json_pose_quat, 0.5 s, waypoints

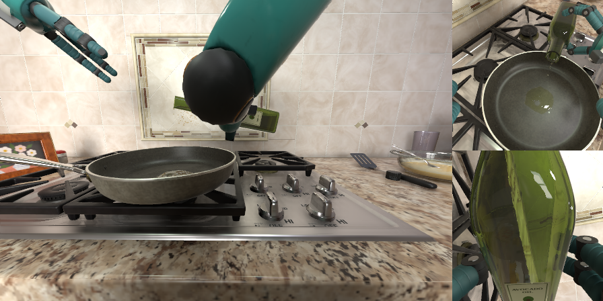R 599 -25 206, 99 -14 -5, 3 -16 99, 52, tips 0 -36 145, 12 33 147, -12 33 147. L 536 251 303, 42 -65 -63, -84 -54 0, 126, tips 0 76 145, 12 -74 147, -12 -74 147. Base. Head 0 10. Camera 202 0 185, 98 0 -18, 0 -100 0
{"right": {"position": [0.599, -0.025, 0.206], "rotation": [0.483, 0.584, 0.430, 0.491], "gripper": 0.052, "thumb": [0.000, -0.036, 0.145], "index": [0.012, 0.033, 0.147], "middle": [-0.012, 0.033, 0.147]}, "left": {"position": [0.536, 0.251, 0.303], "rotation": [0.206, 0.791, -0.433, 0.381], "gripper": 0.126, "thumb": [0.000, 0.076, 0.145], "index": [0.012, -0.074, 0.147], "middle": [-0.012, -0.074, 0.147]}, "base": [0.000, 0.000, 0.000], "head": [-0.001, 0.181]}

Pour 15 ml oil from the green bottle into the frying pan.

{"right": {"position": [0.600, -0.030, 0.222], "rotation": [0.288, 0.718, 0.328, 0.543], "gripper": 0.037, "thumb": [0.000, -0.010, 0.138], "index": [0.012, 0.015, 0.142], "middle": [-0.012, 0.014, 0.142]}, "head": [-0.008, 0.181]}
